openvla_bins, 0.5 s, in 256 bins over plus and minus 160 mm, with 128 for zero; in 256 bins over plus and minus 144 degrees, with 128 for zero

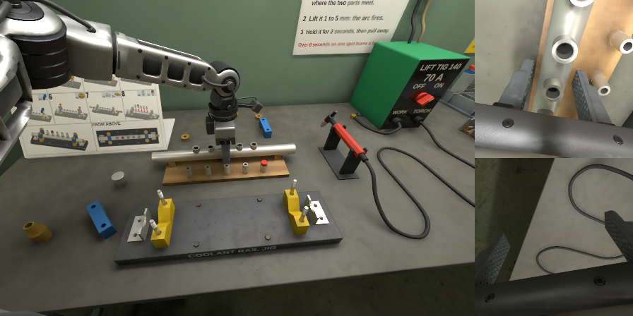R 399 38 234, 7 69 72, -66 -51 55, 110. L -33 -14 553, 0 74 68, 10 67 -73, 46. Base. Head 14 42. Camera 403, 0 -74 -68

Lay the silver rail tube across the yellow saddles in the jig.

128 128 128 128 128 128 255 128 127 128 128 128 128 45 128 128 128 128 128
